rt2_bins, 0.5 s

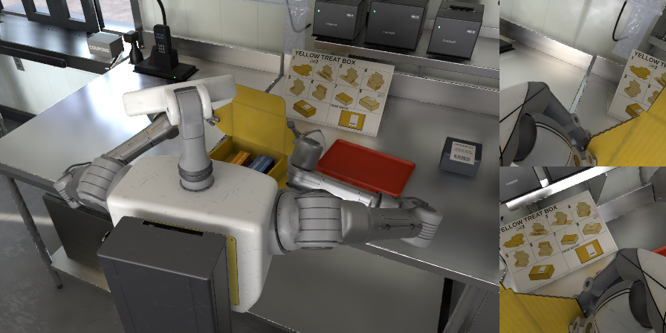R 613 -113 164, 55 60 -58, 73 -68 0, 0, tips 18 44 133, 28 56 136, 7 59 135, -11 48 129. L 679 192 166, 26 -78 -57, -95 -31 0, 0, tips 17 -44 134, 25 -58 137, 7 -56 134, -11 -48 129. Base. Camera -537 -279 973, 75 22 -62, 27 -96 -1

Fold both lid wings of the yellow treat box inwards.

0 132 128 129 129 128 94 254 128 128 128 128 127 127 128 128 128 128 128 128 132 126 129 127 128 102 255 128 128 128 128 127 129 128 128 128 128 128 128 128 128 128
